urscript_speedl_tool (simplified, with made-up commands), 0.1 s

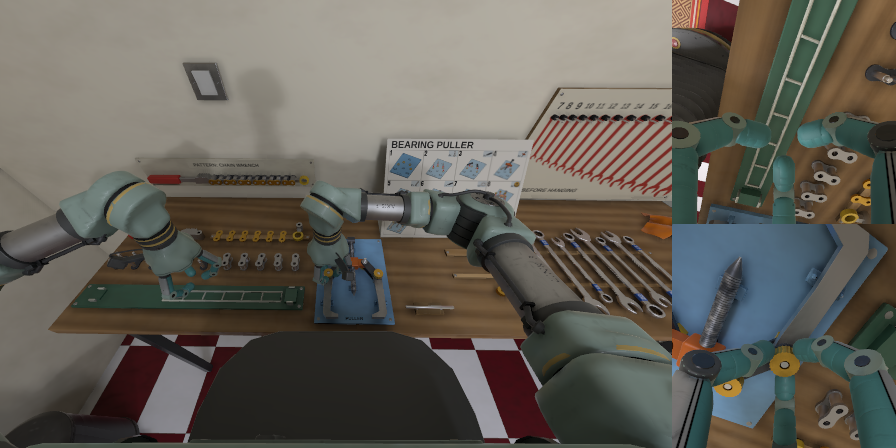R -18 516 312, 0 100 0, -100 0 2, 20, tips 0 -17 146, 16 8 146, -16 10 147. L -320 465 262, 0 100 0, -75 0 66, 24, tips 0 20 133, 17 -10 133, -17 -10 133. Base. Head 0 46. Camera 566, 0 73 69, 100 0 0

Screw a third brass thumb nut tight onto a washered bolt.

right: speedl(in_tool([0.000, 0.000, 0.000, 0.00, 0.01, -1.88]), a=5)
right: rq_move(214)
right: set_thumb([0.000, -0.012, 0.002])
right: set_index([0.013, 0.011, 0.001])
right: set_middle([-0.024, 0.001, 0.001])
left: speedl(in_tool([0.000, 0.000, 0.000, 0.00, 0.00, 0.00]), a=5)
left: rq_move(212)
left: set_thumb([0.000, 0.000, 0.000])
left: set_index([0.000, 0.000, 0.000])
left: set_middle([0.000, 0.000, 0.000])
set_base([0.000, 0.000, 0.00])
set_head([0.00, 0.00])
